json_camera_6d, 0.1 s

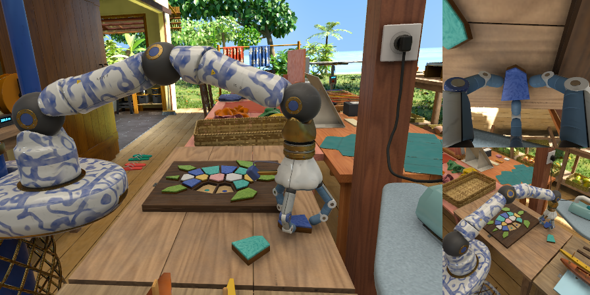R 158 158 641, 4 96 27, 55 -25 79, 47, tips 0 -32 133, 27 16 133, -28 16 133. Base. Camera 348, -4 -96 -28
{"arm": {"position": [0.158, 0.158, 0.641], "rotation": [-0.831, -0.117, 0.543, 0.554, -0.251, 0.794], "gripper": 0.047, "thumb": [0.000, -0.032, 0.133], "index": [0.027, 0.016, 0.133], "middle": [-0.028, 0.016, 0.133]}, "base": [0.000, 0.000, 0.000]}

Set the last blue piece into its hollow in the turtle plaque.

{"arm": {"position": [0.158, 0.158, 0.641], "rotation": [-0.831, -0.117, 0.543, 0.554, -0.251, 0.794], "gripper": 0.039, "thumb": [0.000, -0.029, 0.132], "index": [0.023, 0.013, 0.133], "middle": [-0.024, 0.014, 0.133]}, "base": [0.000, 0.000, 0.000]}
